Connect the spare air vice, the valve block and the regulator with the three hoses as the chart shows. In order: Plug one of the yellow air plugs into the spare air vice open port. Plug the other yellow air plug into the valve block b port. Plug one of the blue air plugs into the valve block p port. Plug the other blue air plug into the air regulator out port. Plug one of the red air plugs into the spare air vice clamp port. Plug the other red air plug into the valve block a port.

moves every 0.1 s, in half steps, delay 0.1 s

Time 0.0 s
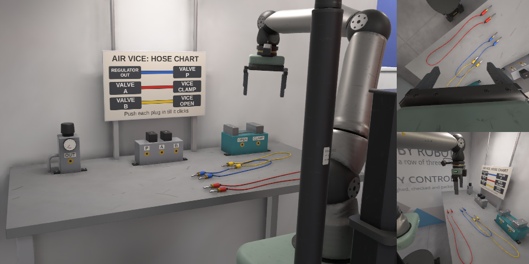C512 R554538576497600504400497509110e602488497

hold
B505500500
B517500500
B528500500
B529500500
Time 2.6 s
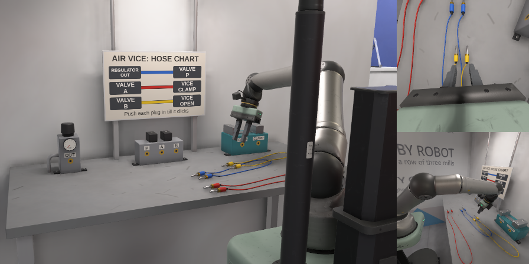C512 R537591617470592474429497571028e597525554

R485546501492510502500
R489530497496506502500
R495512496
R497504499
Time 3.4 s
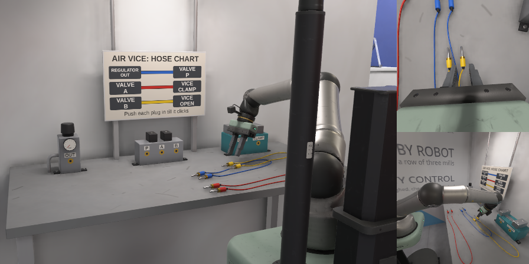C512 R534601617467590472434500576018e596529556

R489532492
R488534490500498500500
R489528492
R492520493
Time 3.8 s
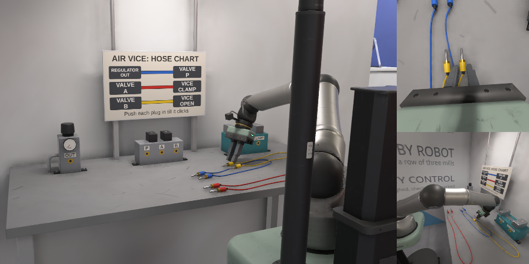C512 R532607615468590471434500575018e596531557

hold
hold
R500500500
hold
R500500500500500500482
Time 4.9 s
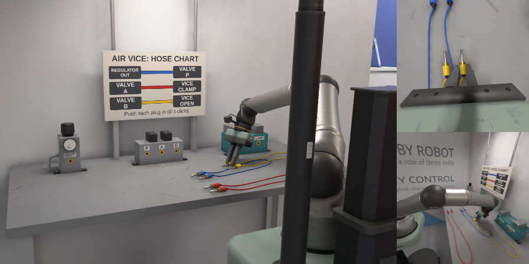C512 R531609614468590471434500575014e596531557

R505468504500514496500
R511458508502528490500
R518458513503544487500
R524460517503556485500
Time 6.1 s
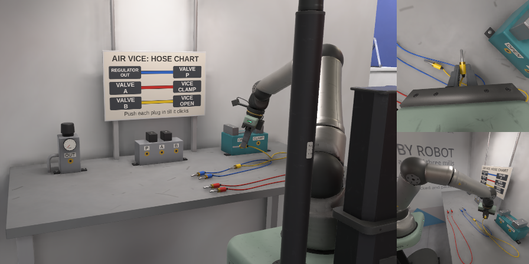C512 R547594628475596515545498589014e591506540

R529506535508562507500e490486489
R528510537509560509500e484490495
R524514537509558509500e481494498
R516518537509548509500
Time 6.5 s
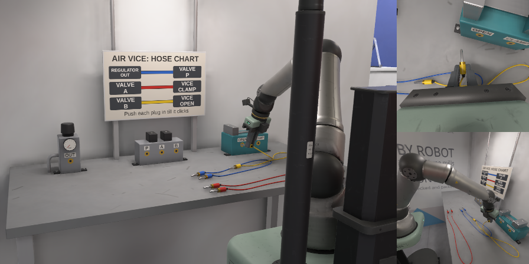C512 R553596636480593531580497559014e588505539

R509518536507538510500
R501514529505526506500
R496508522504514503500
R496504513501506502500
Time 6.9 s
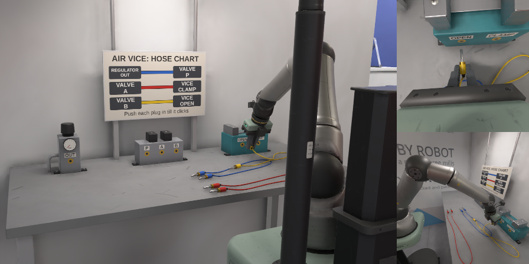C512 R553599643483590539591499541014e584506541

R498502505501502502500
hold
hold
R496498506
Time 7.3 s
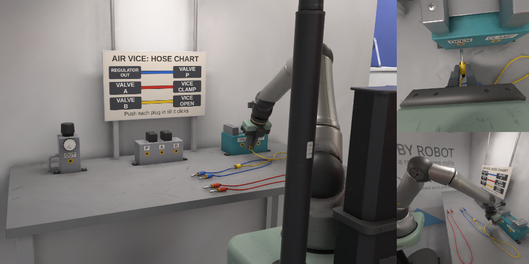C512 R553599643483590540592500540014e584507542

R496498513
R494500514
R494500514
R492500515
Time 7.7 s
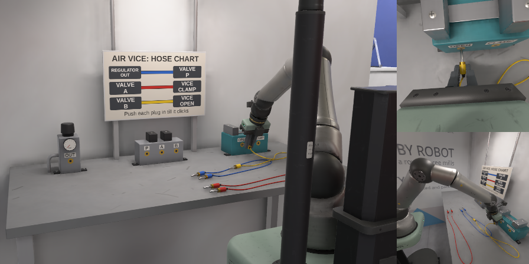C512 R552599646483590540591500540014e583508544

R492500520
R490498523503500501500
R491500522
R490500523
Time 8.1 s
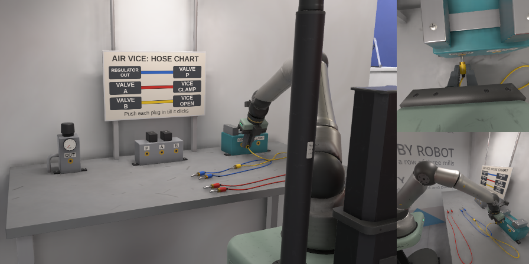C512 R550599650483590539591500540014e582511547

R491498522
R489500526
R489500526
hold
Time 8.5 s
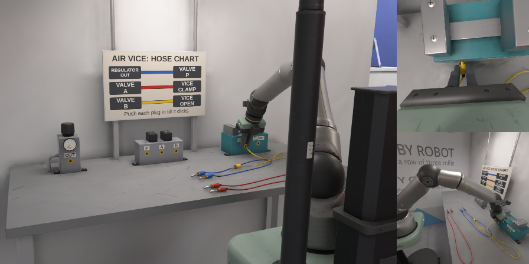C512 R549599653483591539591500540014e581514549

hold
R498498505
R501498497
hold
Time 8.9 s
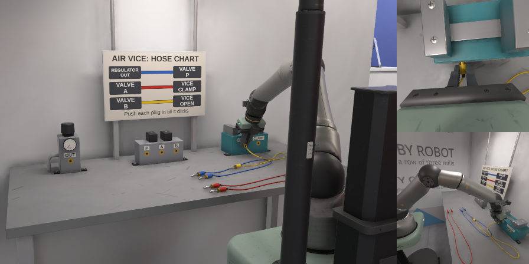C512 R549599653483590540591500540014e581513548

R501498497
hold
hold
R501498497500500500514
hold
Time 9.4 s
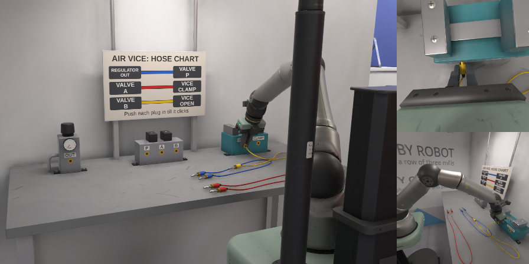C512 R549599653483590540592500540027e581513548

hold
hold
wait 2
R503488489
R504474478500498500500
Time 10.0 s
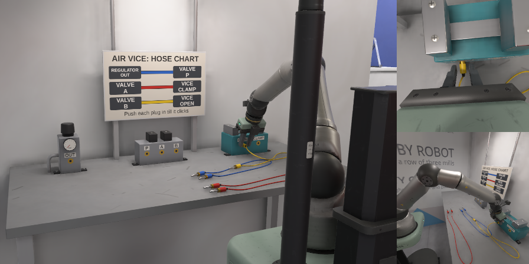C512 R549599652482590540592500540028e581512547

R504466464498484496500
R501470454494470492500
R498476447491454487500
R494484445488440486500
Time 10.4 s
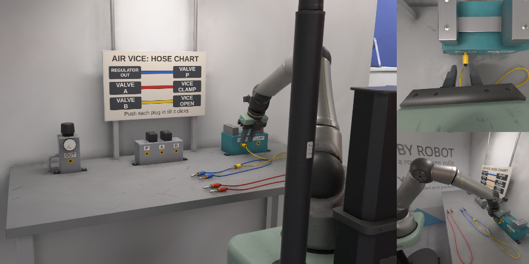C512 R550592644480592535584497554028e585506541

R493492447489434488500
R493496452491434491500
R490500454490434494500
R488504455489432497500
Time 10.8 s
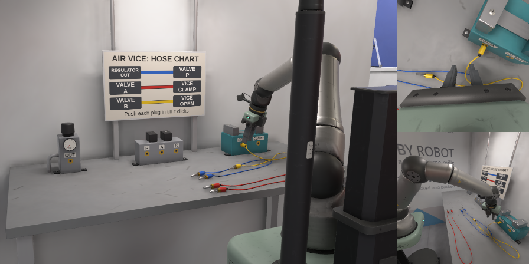C512 R548590632476595517548496588028e591507541

R489506456491432500500
R489506456493432504500
R489510456494432505500e528528515
R487514457495434507500e527530518
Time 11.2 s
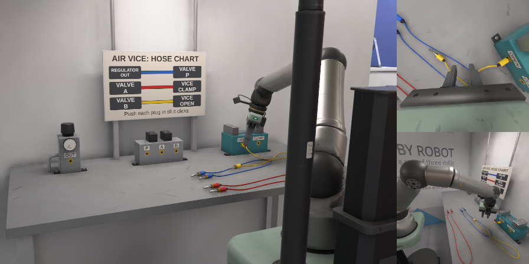C512 R546592623471596498497502600028e597512544

R485516458495436512500
R485518458496438513500
R486522464496446513500
R486524473497458511500
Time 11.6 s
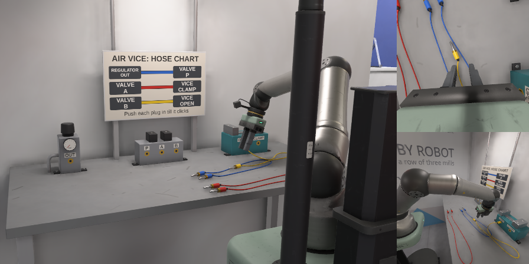C512 R543595613469593480451502587028e601519548

R491522482498470510500
R492516488499482507500
R496508493499492503500
hold
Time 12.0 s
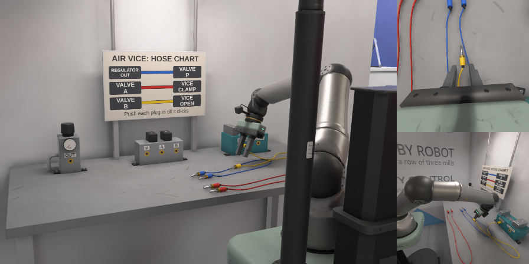C512 R541600610468591473435500576028e602522550

R500500500500500500500
hold
R500502500500500500490
R496512497
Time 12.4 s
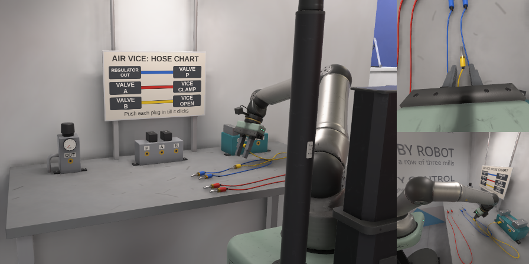C512 R541600610468591472434500575023e602523550

R492524493
R488530490
R488532490
R489528492
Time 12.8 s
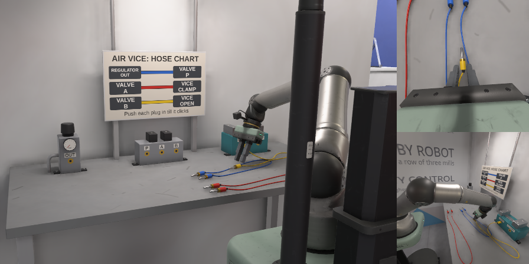C512 R539606608468591472434500576018e602524551

R492522493
R495512496
hold
hold
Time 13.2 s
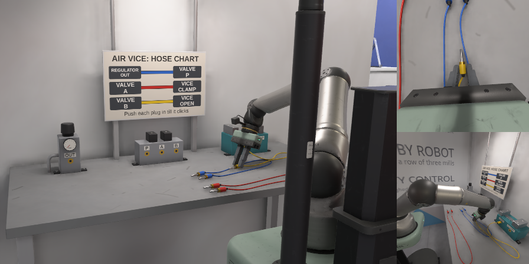C512 R538609607468591473434500576018e602525551

hold
hold
hold
R499502498498500501482
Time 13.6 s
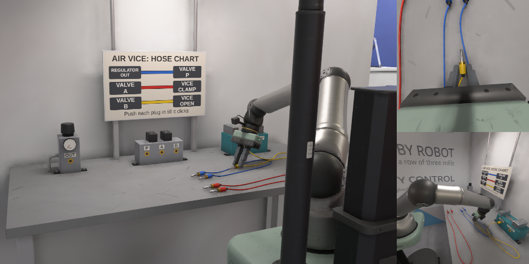C512 R538609607468591473434500576018e602525551

hold
hold
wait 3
R499484498501504497500
R492464497500512496500
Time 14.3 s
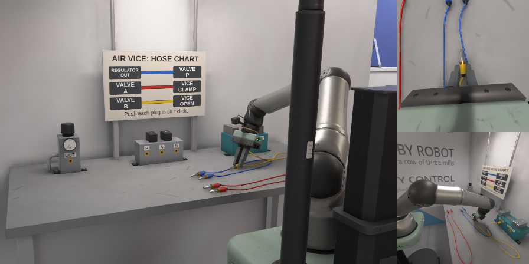C512 R538608607468591472435500576014e602524551

R476446497500530491500
R461438495502546486500
R446444492503556485500
R437458492503564485500
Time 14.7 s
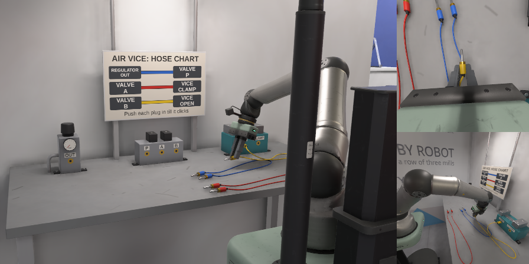C512 R531597606469593482457503590014e595511544

R434474494505566488500
R434482494504566491500
R437488496504566495500e443464468
R436494499507566496500e442470469
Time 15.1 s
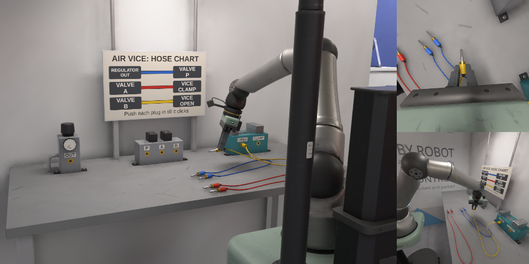C512 R517591604472596500506502600014e581501536

R438500498508568498500
R435504500508568503500
R435510504507566505500
R435516509508566507500
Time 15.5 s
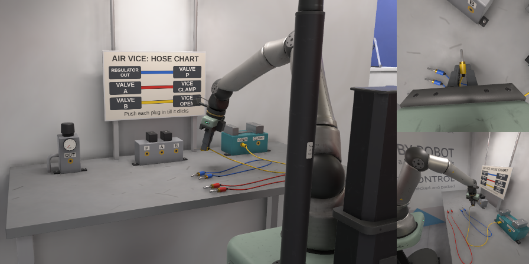C512 R503592604477596518554497584014e566496530

R437520512509560509500
R443524516510552511500
R454524524507542510500
R463522528506532508500
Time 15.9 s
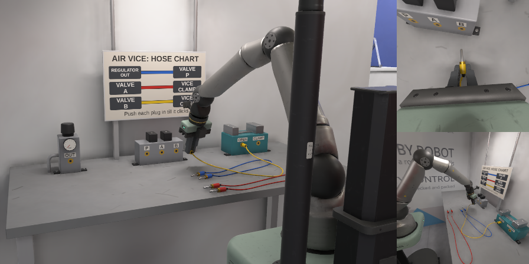C512 R490596607481592533584498554014e551498529

R476516528505522506500
R485510523502512504500
R494504514501506502500
hold
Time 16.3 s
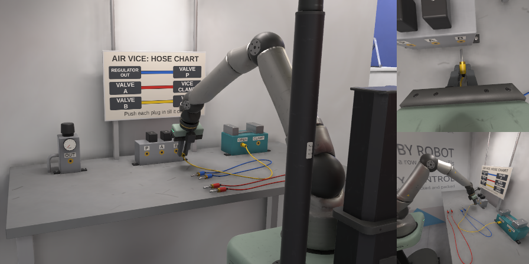C512 R485599613483591538591500541014e546501531

hold
hold
R497498508503500501500
R494498514
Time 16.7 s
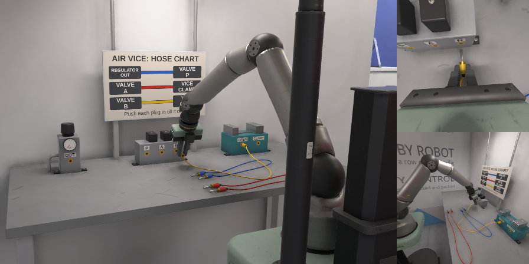C512 R485599613483591539591500541014e545501531

R494498514
R494500514
R493500517
R491502518
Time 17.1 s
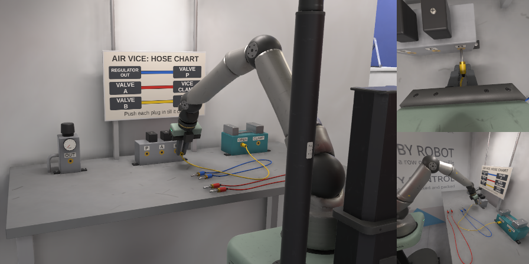C512 R483599616483590539591500541014e544503533

R490500521
R490500521
R490500523
R491500522
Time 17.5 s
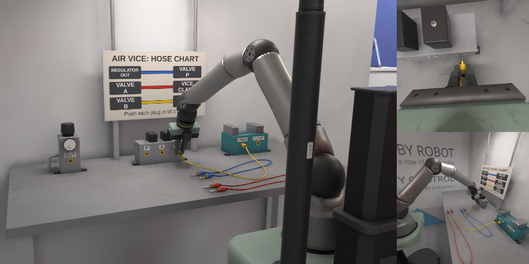C512 R481599620483591539591500541014e543506535

R489500526
R489500522
R494500514
R495500512504500503500
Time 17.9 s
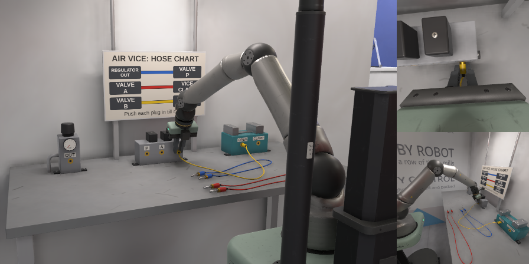C512 R480599623483591538591500540014e543508537

hold
hold
R498500505
R500500500
R501500497
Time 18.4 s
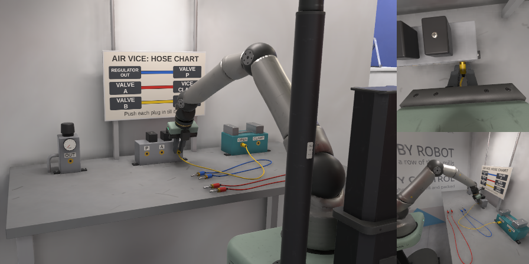C512 R480599623483590539591500540014e543507537

hold
hold
R501498497500500500515
hold
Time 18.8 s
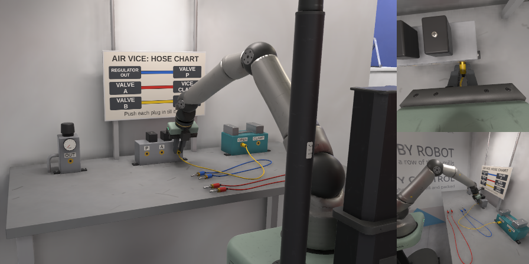C512 R480599622482590540591500540028e543507536

hold
hold
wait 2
R505488493
R512474480499498498500
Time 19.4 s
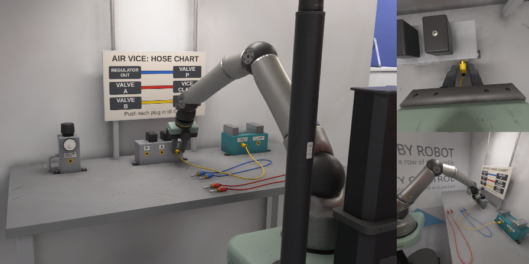C512 R481598622482590540591500540029e543506535

R520468469498486496500
R527470461494472492500
R534476458492454488500
R534484456489442488500
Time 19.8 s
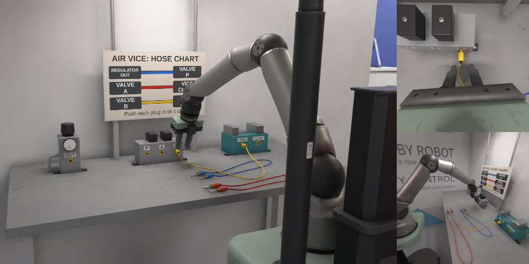C512 R487592614480592533581497559029e552500532

R535492459490436489500
R534496460489432492500e565502518
R532498461490432494500e563508522
R529502465491432496500
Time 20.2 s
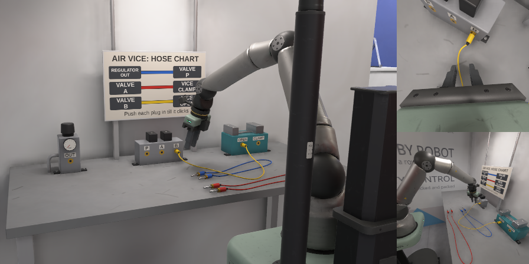C512 R494590605475596515543498590029e566500535

R528504463493432499500
R529506465493432504500
R528508463492432506500
R528512463493432508500
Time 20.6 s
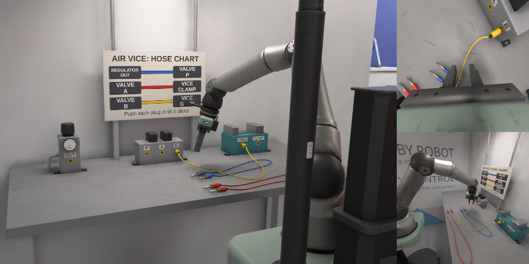C512 R500591597471595495492503600029e577503539

R528516463495436512500
R525520465496440513500
R518524466497448513500
R512528471497456513500
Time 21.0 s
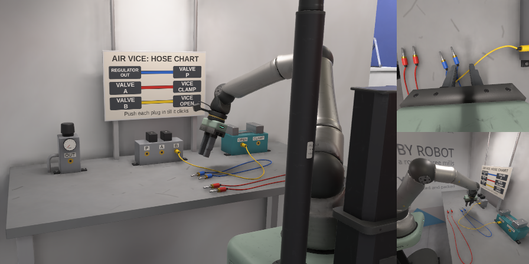C512 R506596589468592478449502586029e587510544

R503524480498470510500
R498520487499482507500e515524517
R496510493499490503500
hold
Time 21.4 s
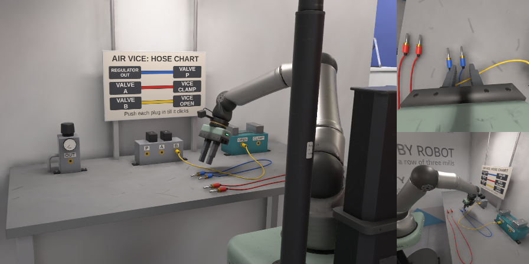C512 R506600586467590472435500576029e590515548

R500500500500500500500
R500500500
R498502501
R493510495
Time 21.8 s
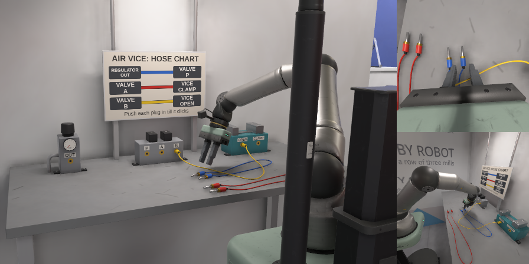C512 R506600586467590472435500576029e590515548

R488520490
R485530488500498500500
R483534489
R488530490
